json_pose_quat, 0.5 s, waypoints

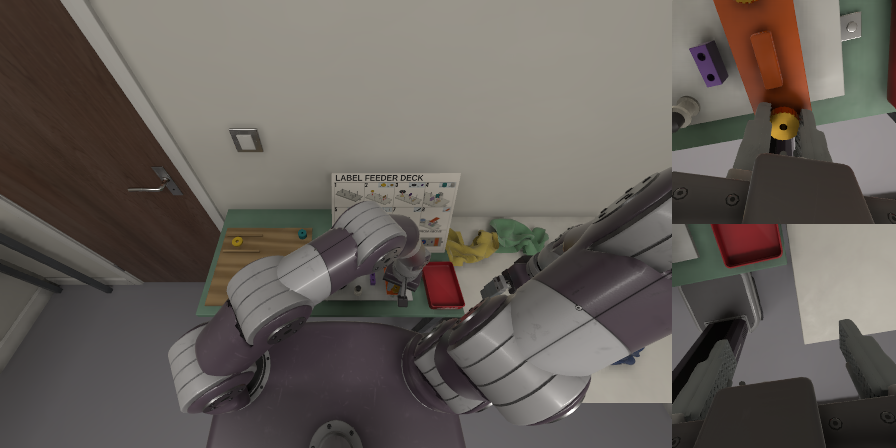R 215 -407 1110, 0 0 -100, 0 -100 0, 94. L 302 -189 928, 0 0 -100, -40 -92 0, 24. Base. Head 0 55. Camera 13 -4 1693, 57 0 -82, 0 -100 0
{"right": {"position": [0.215, -0.407, 1.110], "rotation": [0.002, 1.000, 0.000, 0.001], "gripper": 0.094}, "left": {"position": [0.302, -0.189, 0.928], "rotation": [0.001, 0.979, -0.203, 0.003], "gripper": 0.024}, "base": [0.000, 0.000, 0.000], "head": [0.000, 0.961]}

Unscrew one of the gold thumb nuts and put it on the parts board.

{"left": {"position": [0.303, -0.189, 0.932], "rotation": [0.003, 0.929, 0.370, 0.002], "gripper": 0.000}, "head": [0.002, 0.960]}
